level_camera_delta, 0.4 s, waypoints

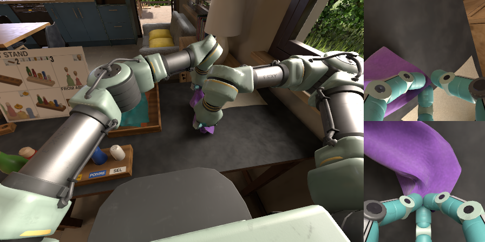R 79 400 341, -6 95 30, 19 30 -93, 2, tips 0 -11 146, 8 2 146, -8 3 146. L 82 364 551, 3 85 53, -21 -51 83, 7, tips 0 17 147, 8 -3 146, -8 -3 146. Base. Head -10 48. Camera 480, 0 75 66, 100 0 0

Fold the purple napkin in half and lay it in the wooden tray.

R518467498499500501498t500500500i495499498m504498498 L505489501500500499493t500500499i497501498m504500498 B500500500 E500500
